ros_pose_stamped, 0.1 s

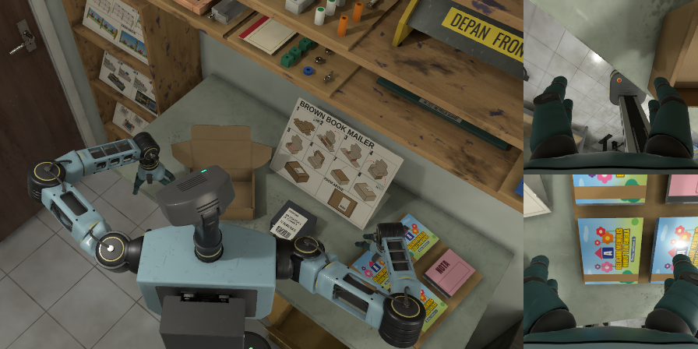R 210 -511 118, 14 -14 -98, -73 -68 0, 112, tips 19 -85 120, 19 85 120, -19 85 119, -19 -85 119. L 445 226 119, 0 0 -100, 3 -100 0, 112, tips 19 66 131, 19 -67 132, -19 -66 131, -19 66 131. Base. Camera -492 -96 1541, 58 -2 -82, 2 -100 4
right_pose: {position: {x: 0.2100, y: -0.5112, z: 0.1183}, orientation: {x: 0.913, y: -0.395, z: 0.090, w: 0.038}}
right_gripper: {position: 0.1117}
right_thumb: {thumb_x: 0.0185, thumb_y: -0.0847, thumb_z: 0.1195}
right_index: {index_x: 0.0186, index_y: 0.0845, index_z: 0.1196}
right_middle: {middle_x: -0.0186, middle_y: 0.0849, middle_z: 0.1194}
right_ring: {ring_x: -0.0186, ring_y: -0.0850, ring_z: 0.1194}
left_pose: {position: {x: 0.4448, y: 0.2263, z: 0.1193}, orientation: {x: 1.000, y: 0.014, z: -0.001, w: 0.002}}
left_gripper: {position: 0.1117}
left_thumb: {thumb_x: 0.0185, thumb_y: 0.0659, thumb_z: 0.1314}
left_index: {index_x: 0.0186, index_y: -0.0666, index_z: 0.1315}
left_middle: {middle_x: -0.0186, middle_y: -0.0661, middle_z: 0.1314}
left_ring: {ring_x: -0.0186, ring_y: 0.0663, ring_z: 0.1313}
base: {forward: 0.0000, left: 0.0000, turn_left: 0.000}

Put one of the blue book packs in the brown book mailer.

right_pose: {position: {x: 0.2093, y: -0.5071, z: 0.1027}, orientation: {x: 0.916, y: -0.396, z: 0.059, w: 0.024}}
right_thumb: {thumb_x: 0.0185, thumb_y: -0.0846, thumb_z: 0.1198}
right_index: {index_x: 0.0186, index_y: 0.0841, index_z: 0.1194}
right_middle: {middle_x: -0.0186, middle_y: 0.0845, middle_z: 0.1201}
right_ring: {ring_x: -0.0186, ring_y: -0.0847, ring_z: 0.1199}
left_pose: {position: {x: 0.4447, y: 0.2279, z: 0.1189}, orientation: {x: 1.000, y: 0.014, z: 0.000, w: 0.002}}
left_index: {index_x: 0.0186, index_y: -0.0666, index_z: 0.1316}
left_middle: {middle_x: -0.0186, middle_y: -0.0661, middle_z: 0.1315}
left_ring: {ring_x: -0.0186, ring_y: 0.0663, ring_z: 0.1316}
base: {forward: 0.0001, left: -0.0003, turn_left: 0.000}
